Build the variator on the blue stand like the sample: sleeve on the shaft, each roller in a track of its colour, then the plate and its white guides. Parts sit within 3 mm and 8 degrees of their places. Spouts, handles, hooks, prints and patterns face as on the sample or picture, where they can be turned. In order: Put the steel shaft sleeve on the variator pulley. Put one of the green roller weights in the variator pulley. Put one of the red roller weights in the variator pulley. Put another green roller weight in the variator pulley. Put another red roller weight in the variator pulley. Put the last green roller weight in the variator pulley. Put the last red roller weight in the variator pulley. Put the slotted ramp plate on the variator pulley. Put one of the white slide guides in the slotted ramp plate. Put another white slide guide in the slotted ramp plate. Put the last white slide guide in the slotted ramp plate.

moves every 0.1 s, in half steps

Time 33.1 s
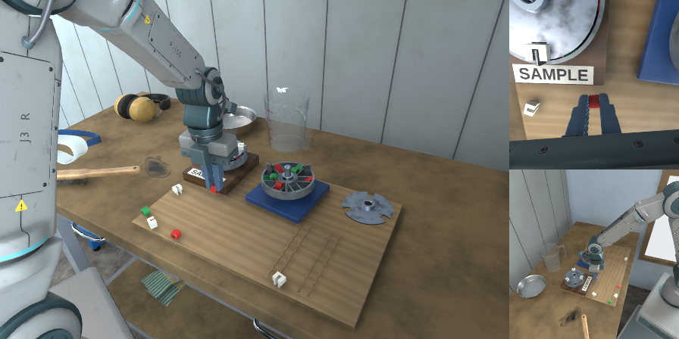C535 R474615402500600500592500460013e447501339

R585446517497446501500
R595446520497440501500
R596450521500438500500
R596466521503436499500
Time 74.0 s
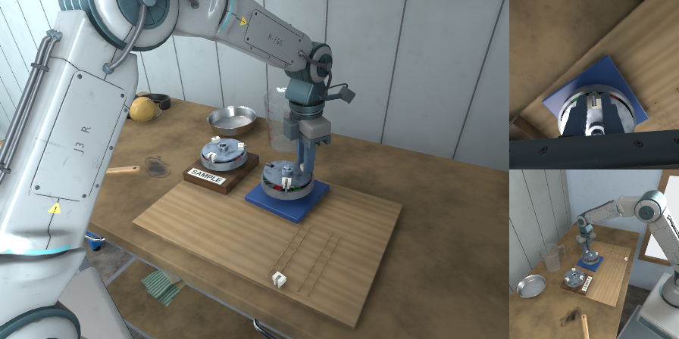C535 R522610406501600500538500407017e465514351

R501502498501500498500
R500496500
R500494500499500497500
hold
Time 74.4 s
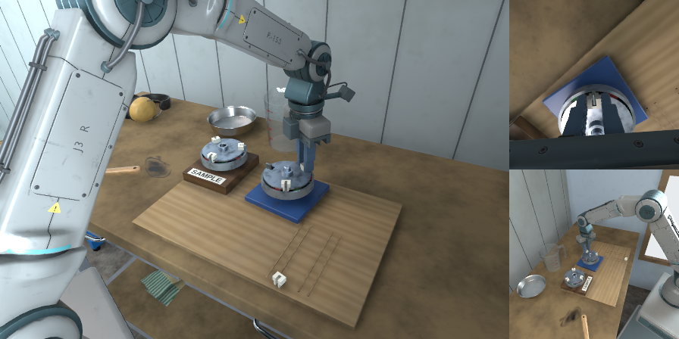C535 R523610406502600500538500407017e464513351

hold
hold
hold
R500500500500500500510
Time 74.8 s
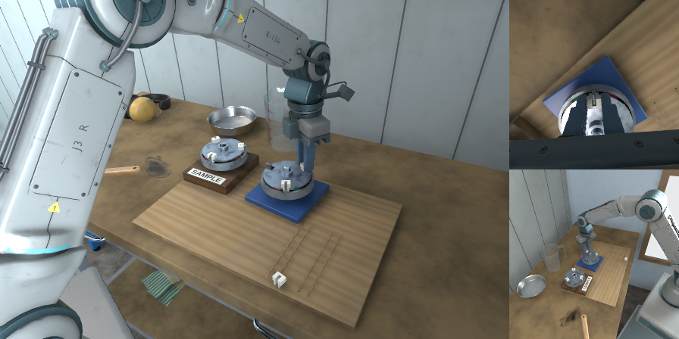C535 R523609406502600500538499407017e463513351

R500500500500500500507
hold
hold
R501498498
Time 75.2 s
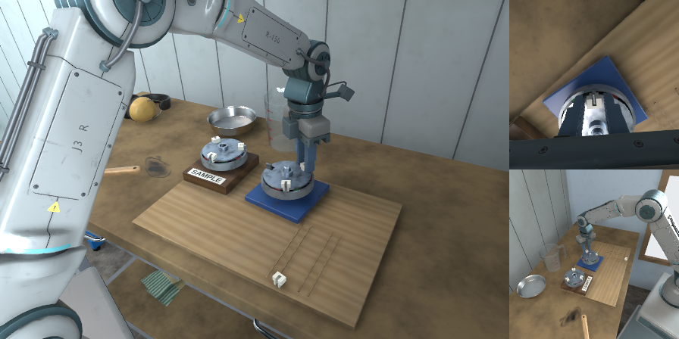C535 R523609406502600500538499407024e463513351

R501488498
R501474498
R496466486500498500500
R490466469500494500500
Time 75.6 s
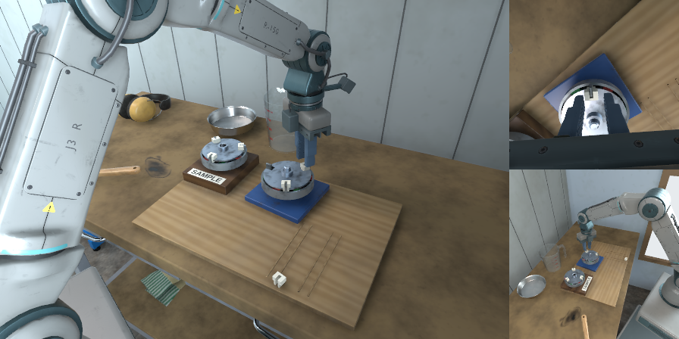C535 R522604404502600500539499408024e462511349

R481478438500488500500
R475492412499484502507
R470504400499482502500
R471512398499482502500
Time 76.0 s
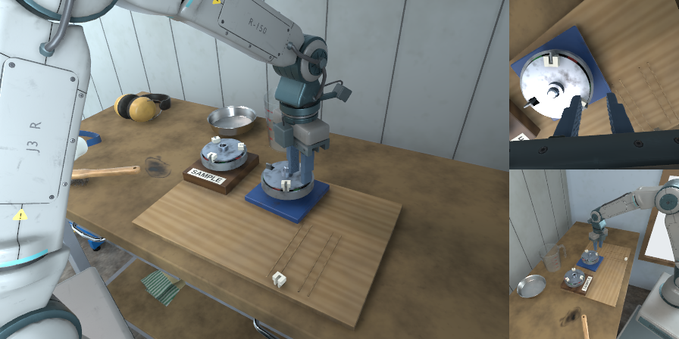C535 R516603386502600501550500413031e457503337

R469524399499482502500
R470532400499480502500
R470538400499480502500
R470538400499482502500
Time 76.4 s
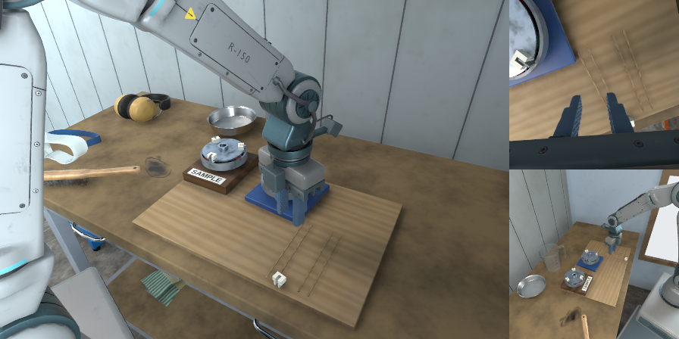C535 R510610364500600501562500421031e453497325

R470538400497482501500
R471536402498482499500
R476530421500486500500
R485520447499490502500
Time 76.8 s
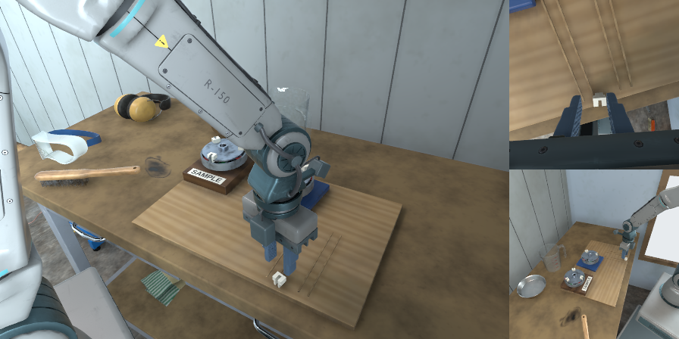C535 R504617345500600500570500429031e449495317

R493510475
hold
hold
hold
R500508500
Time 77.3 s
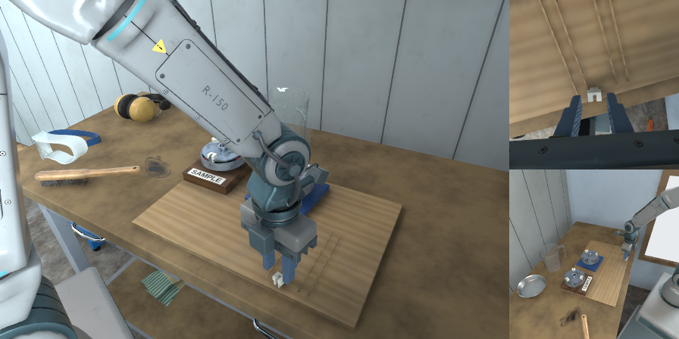C535 R504618343500600500571500430031e449495317

R500516500
R500520500
R500518500
R500512500
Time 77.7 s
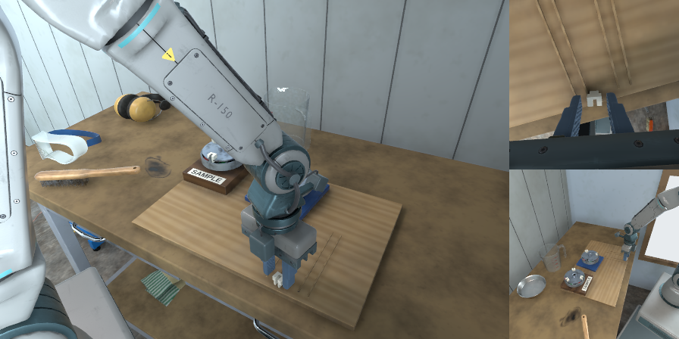C535 R504621343500600500571500430031e452496318

R502506501500498500469
hold
hold
hold
hold
